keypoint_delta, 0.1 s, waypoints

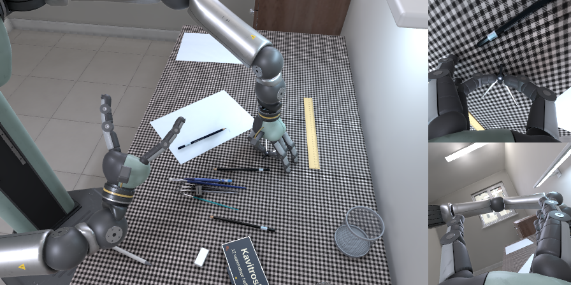R -147 444 461, 29 -58 76, 94 33 -11, 126, tips 0 -76 145, 23 74 147, 0 74 147, -23 74 147. L 151 755 606, 7 99 -12, -80 13 59, 10, tips 0 15 129, 23 -78 145, 0 -12 131, -23 -79 144. Camera 758, -1 76 66, 100 1 0

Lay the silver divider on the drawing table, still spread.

R501500500499501500500500500t500500500i500500500m500500500r500500500 L504503497487499509494501503t500501500i500499500m500500499r500500501
